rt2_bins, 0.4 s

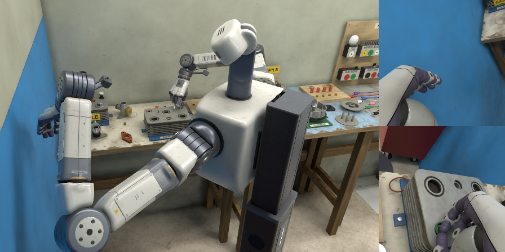R 512 -351 76, 0 0 -100, -18 98 0, 0, tips 18 41 106, 19 55 108, 6 44 66, -10 42 58, -22 41 52. L 366 389 339, 0 0 -100, -100 4 0, 96, tips 15 12 123, 21 -106 124, 4 -106 125, -13 -107 122, -28 -104 102. Base. Camera -361 863 879, 48 -71 -52, -82 -58 3

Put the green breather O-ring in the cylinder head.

0 128 128 128 128 128 128 246 128 128 126 128 129 128 128 126 130 128 128 129 127 128 131 128 128 128 128 128 128 0 128 128 128 128 128 128 128 128 128 128 128 128 128 128 128 128 128 128
